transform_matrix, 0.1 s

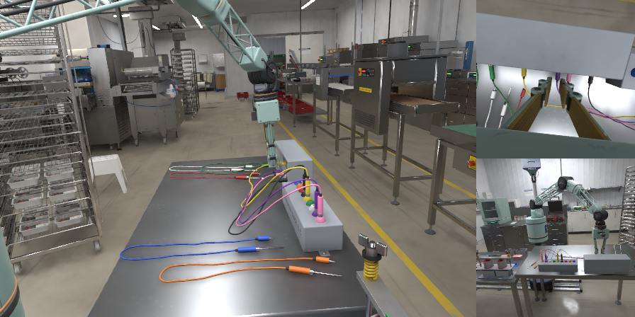R 741 -729 96, 0 -7 -100, -100 2 0, 22. Base. Camera -519 -578 473, 96 -1 -27, -3 -100 -6
matrix: -0.016 -1.000 -0.004 0.741 -0.997 0.016 -0.071 -0.729 0.071 0.003 -0.997 0.096; gripper: 0.022
base: 0.000 0.000 0.000

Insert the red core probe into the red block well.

matrix: -0.054 -0.998 -0.043 0.754 -0.972 0.063 -0.226 -0.706 0.228 0.029 -0.973 0.098
base: 0.000 0.000 0.001
